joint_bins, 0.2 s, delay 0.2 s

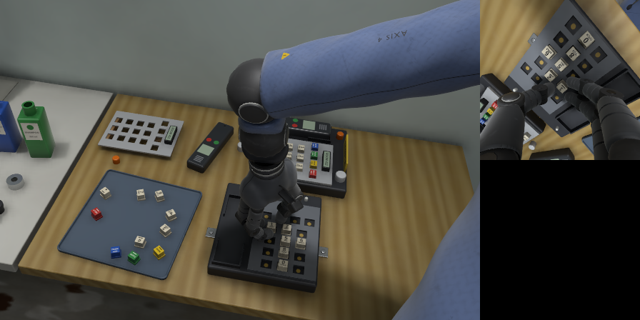R joints 123 26 -128 126 -64 3 46, 643 -146 60, 14 -13 -98, -71 67 -19, 18, tips 0 -21 178, 15 21 178, -15 20 178. Torso joints 577. Base. Camera 63 -184 806, 69 13 -71, 25 -97 6

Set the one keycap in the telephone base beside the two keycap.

130 128 129 128 127 131 128 37 128 128 128 128 128 128 128 128 128 128 128 128 128
